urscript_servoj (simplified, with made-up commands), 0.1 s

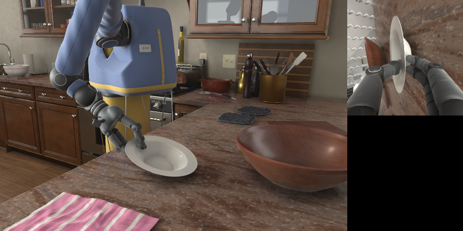R joints 119 20 142 120 74 -23 -71, 711 -469 75, 72 35 -60, -54 -25 -80, 0, tips 0 -12 177, 15 10 178, -15 10 177. Torso joints 768. Camera 1486 -970 425, -74 62 -25, 64 77 1
servoj([2.0820, 0.3480, 2.4751, 2.0857, 1.2852, -0.3949, -1.2407])
rq_move(255)
set_thumb([0.000, -0.012, 0.177])
set_index([0.015, 0.010, 0.178])
set_middle([-0.015, 0.010, 0.177])
set_torso([0.768])

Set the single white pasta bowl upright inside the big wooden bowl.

servoj([2.1480, 0.3587, 2.4608, 2.1146, 1.2852, -0.3612, -1.2583])
set_thumb([0.000, 0.016, 0.160])
set_index([0.015, -0.011, 0.168])
set_middle([-0.015, -0.011, 0.167])
